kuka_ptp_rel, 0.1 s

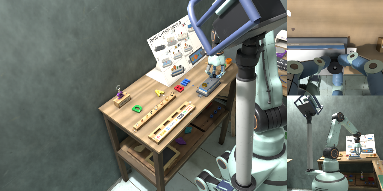R joints 28 10 114 8 46 79, 361 -189 60, 0 0 -100, -36 -93 0, 18, tips 0 -17 146, 16 4 146, -12 13 146. Torso joints 143. Base. Camera -285 719 923, 62 -40 -68, -61 -79 -9

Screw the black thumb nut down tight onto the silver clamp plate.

PTP_REL {A1 -0.09, A2 -0.10, A3 0.14, A4 -0.16, A5 -0.27, A6 1.41}
GRIP(2.9)
SET_middle({middle_x -0.7, middle_y -1.2, middle_z -0.1})
